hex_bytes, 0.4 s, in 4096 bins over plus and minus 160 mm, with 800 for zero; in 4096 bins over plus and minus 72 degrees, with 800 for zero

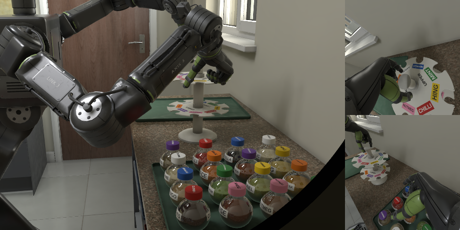R 80 194 944, -33 82 47, 82 1 57, 59, tips 15 -4 125, 15 97 125, 6 44 74, -10 40 66, -21 39 59. L 98 183 1314, 0 100 0, -77 0 -64, 40, tips 15 -9 124, 15 -85 126, 7 -43 74, -10 -40 66, -21 -40 59. Base. Camera 489, 0 29 96, 100 0 0

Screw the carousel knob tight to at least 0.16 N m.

7FB8007FF8008008006188008008008008008008008008008008008008008008007E27FE8027FF7FE80ED0980173A8017FF8DC801800800800800800800800800800800800800
